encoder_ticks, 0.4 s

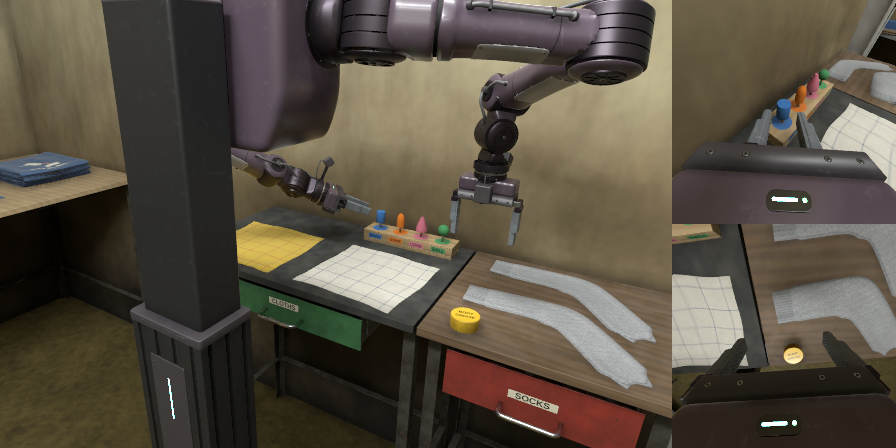R joints 82 71 -103 111 -72 -10 129, 395 -328 959, 0 0 -100, 0 -100 0, 110. L joints 31 39 -70 79 -3 12 44, 563 45 895, 55 -75 -36, -80 -59 1, 36. Torso joints 856. Base. Camera -556 -555 1327, 79 49 -36, 53 -85 1
2977,2857,880,3313,1234,1937,3513,110,2401,2497,1250,2946,2014,2188,2546,36,856,0,0,2048

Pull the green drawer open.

2979,2862,881,3327,1231,1931,3522,110,2395,2506,1251,2957,2018,2188,2545,36,856,-56,36,2054
